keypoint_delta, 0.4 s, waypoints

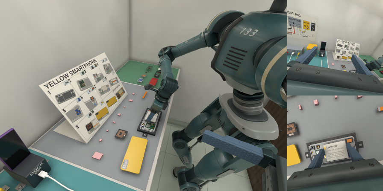R 68 507 549, -30 95 9, 30 0 95, 70. L 82 177 89, -84 7 54, 54 -5 84, 110. Base. Camera 546, 3 58 82, 100 -6 0

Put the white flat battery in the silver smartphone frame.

R502505499497498506496499497 L500500500 B500500500
